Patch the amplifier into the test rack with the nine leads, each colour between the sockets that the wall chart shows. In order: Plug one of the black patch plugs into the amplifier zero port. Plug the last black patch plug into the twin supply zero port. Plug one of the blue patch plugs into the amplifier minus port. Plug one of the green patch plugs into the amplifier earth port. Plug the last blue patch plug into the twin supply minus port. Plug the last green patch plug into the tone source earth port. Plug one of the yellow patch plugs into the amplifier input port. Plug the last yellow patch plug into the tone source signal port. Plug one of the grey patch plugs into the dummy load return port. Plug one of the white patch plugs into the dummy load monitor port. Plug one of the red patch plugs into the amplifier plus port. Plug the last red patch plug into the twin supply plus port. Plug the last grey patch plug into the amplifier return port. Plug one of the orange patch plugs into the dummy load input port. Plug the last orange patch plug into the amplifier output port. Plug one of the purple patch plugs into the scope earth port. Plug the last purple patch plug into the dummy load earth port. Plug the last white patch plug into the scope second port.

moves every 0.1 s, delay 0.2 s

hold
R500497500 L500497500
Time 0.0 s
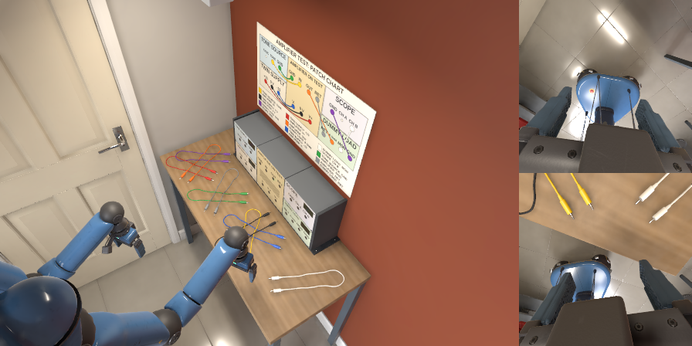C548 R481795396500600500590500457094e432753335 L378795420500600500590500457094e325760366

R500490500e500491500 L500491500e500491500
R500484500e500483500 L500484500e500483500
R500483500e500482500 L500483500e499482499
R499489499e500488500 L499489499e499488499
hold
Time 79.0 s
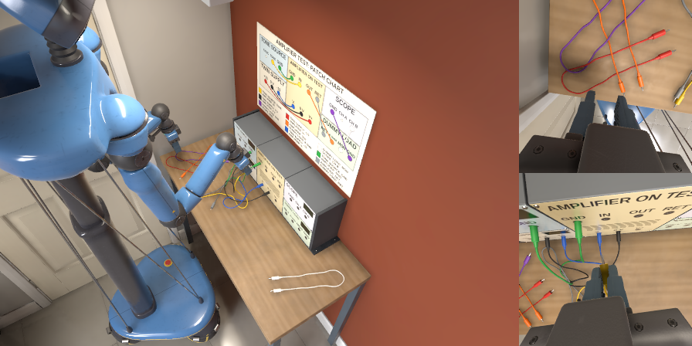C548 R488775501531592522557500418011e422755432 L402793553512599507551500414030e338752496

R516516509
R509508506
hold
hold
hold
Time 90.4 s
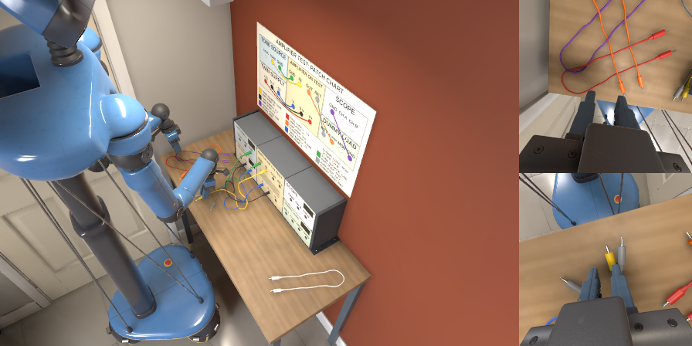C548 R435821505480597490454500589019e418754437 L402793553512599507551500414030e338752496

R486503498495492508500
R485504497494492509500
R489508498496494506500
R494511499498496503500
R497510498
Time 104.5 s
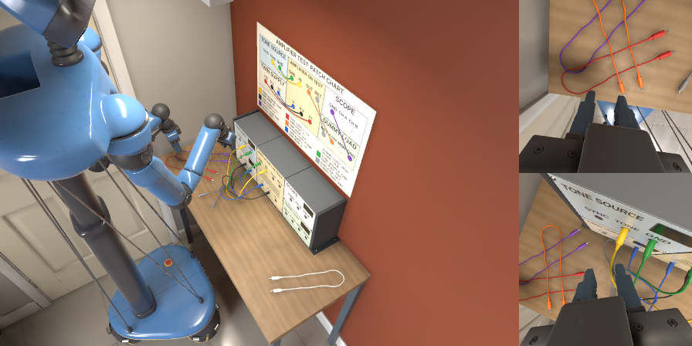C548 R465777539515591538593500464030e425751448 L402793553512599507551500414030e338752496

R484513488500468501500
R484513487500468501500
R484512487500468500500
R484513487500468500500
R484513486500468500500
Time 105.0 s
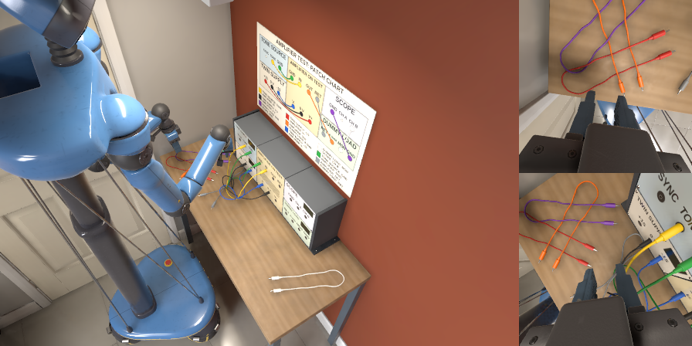C548 R457783533493591541598500517030e424753442 L402793553512599507551500414030e338752496

R484512486500468500500
R484512485500468500500
R485512485500468500500
R486512485500468500500
R486512485500468500500
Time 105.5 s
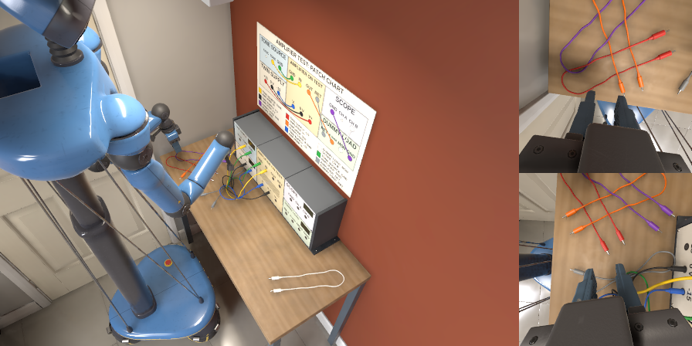C548 R447791525468591528566500575030e425753441 L402793553512599507551500414030e338752496

R486512485500468500500
R486512485500468500500
R487512485501469499500
R488513485502470498500
R489519487501472499500
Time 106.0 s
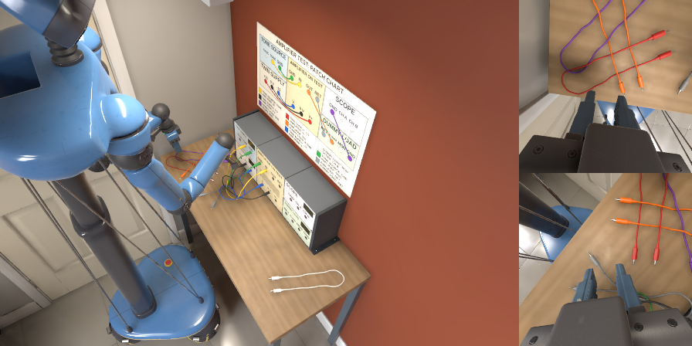C548 R440797518459591507517500599030e425752444 L402793553512599507551500414030e338752496

R491526489498476501500
R495527493498485501500
R498523497499494500500
R500514499
R500505500
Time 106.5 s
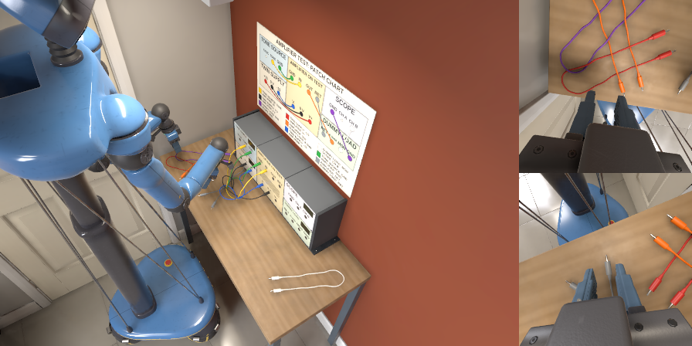C548 R434810510460591485465500594030e424751446 L402793553512599507551500414030e338752496

hold
hold
R499508500500502500500
R499516501500503500500
R500521502501503500500
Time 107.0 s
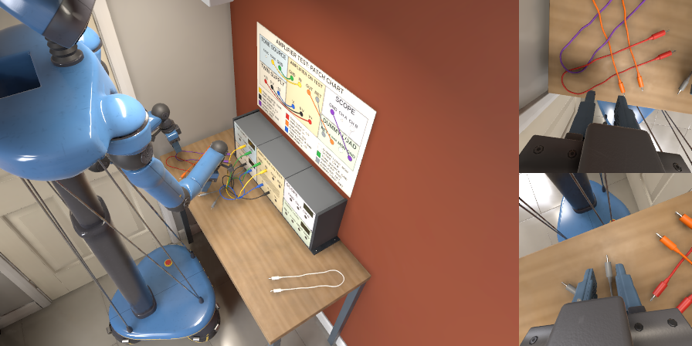C548 R434813510461591485464500593030e424751447 L402793553512599507551500414030e338752496

R500522502501503500500
R499519500
R499514500500501500500
R500507500
R500502500
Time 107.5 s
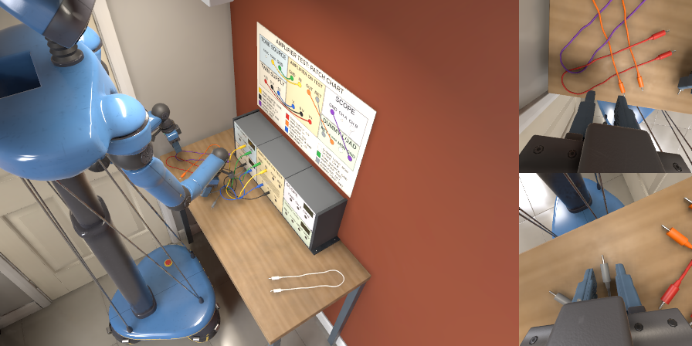C548 R433824511460591487469500595030e425751448 L402793553512599507551500414030e338752496

hold
R500500500500500500470
hold
hold
hold
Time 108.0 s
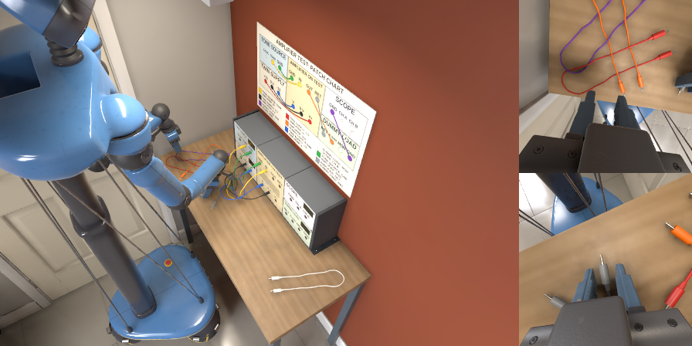C548 R433826511460591487469500595030e425751448 L402793553512599507551500414030e338752496

hold
hold
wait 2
R500487500500501500500
R501475500500503500500
R503469502500511500500
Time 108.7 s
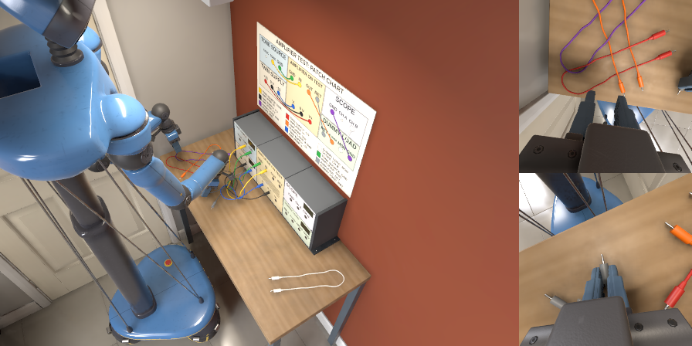C548 R433826511460591487469500595011e425751448 L402793553512599507551500414030e338752496

R506467504500520501500
R510467503500526501500
R513471499500529500500
R516477493500531500500
R518482487500531501500
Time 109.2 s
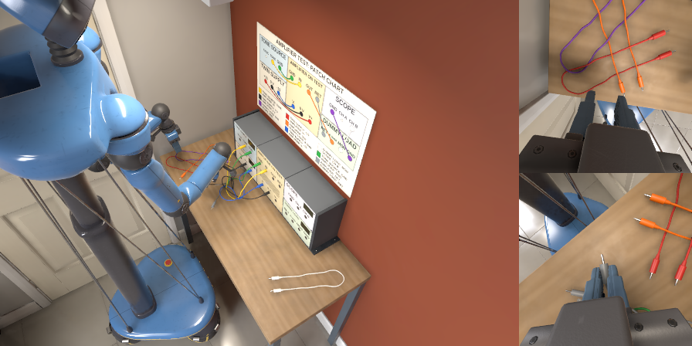C548 R437808512458591502502499600011e424753442 L402793553512599507551500414030e338752496

R520486482499530501500
R521489479499529500500
R522490478500529499500
R523490478500529499500
R524491478500529500500
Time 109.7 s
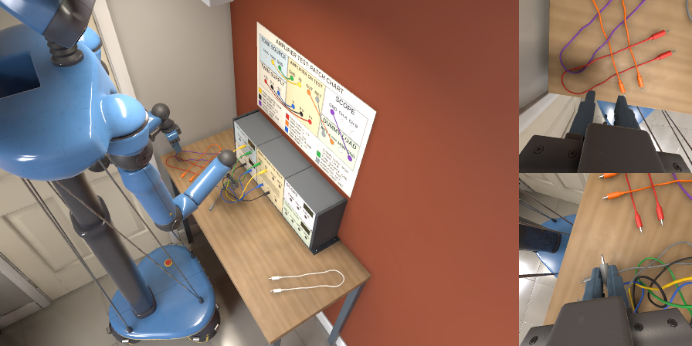C548 R447799503465591524556500583011e419755429 L402793553512599507551500414030e338752496

R525493479500529500500
R526495479499529500500
R528496479499530500500
R530498480500529499500
R530499480500529499500
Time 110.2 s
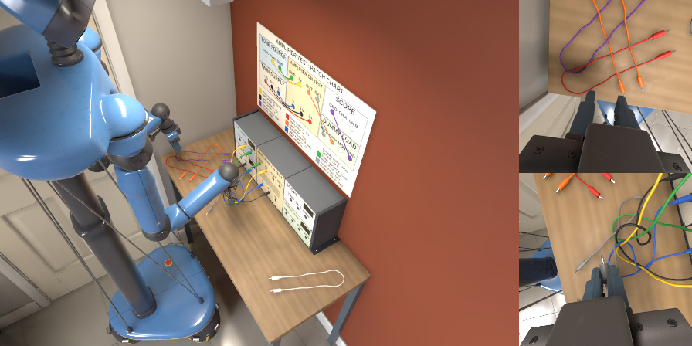C548 R461795491483591539592500540011e411756419 L402793553512599507551500414030e338752496

R531501481500529500500
R533503482499529500500
R534505482499528500500
R535506482500528499500
R535508483500528499500
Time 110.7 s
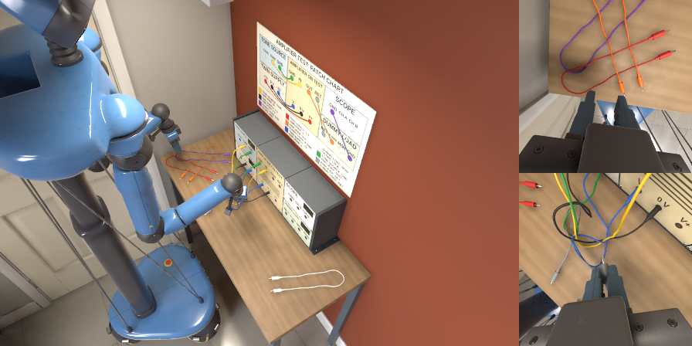C548 R479796480506591542599500485011e406755417 L402793553512599507551500414030e338752496

R535509484499528500500
R536509484499528500500
R535508483500528499500
R535509483500527499500
R534512485500525500500
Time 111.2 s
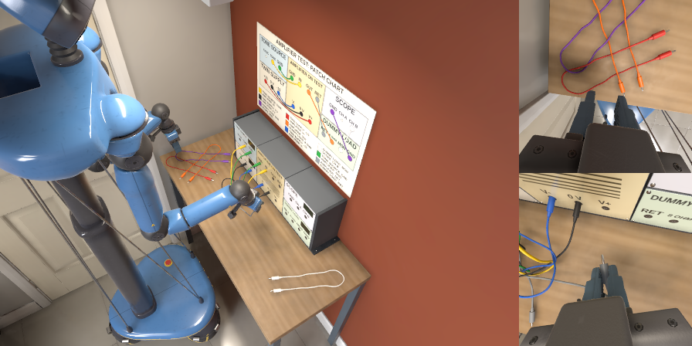C548 R498801471527591532577500436011e409756420 L402793553512599507551500414030e338752496

R529522493499518500500
R524530502499510500500
R520526508
R516516509
R509507506
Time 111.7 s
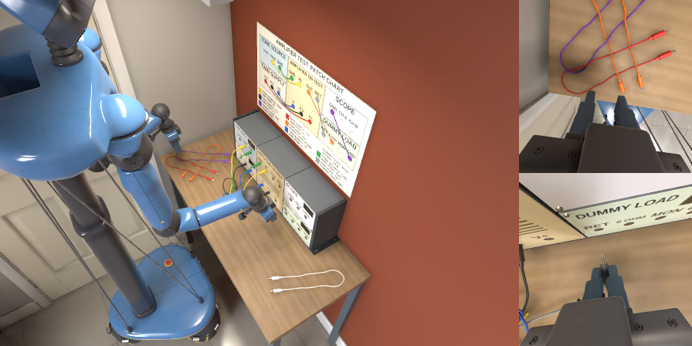C548 R514812467536591521552500414011e418756424 L402793553512599507551500414030e338752496

hold
hold
hold
hold
hold
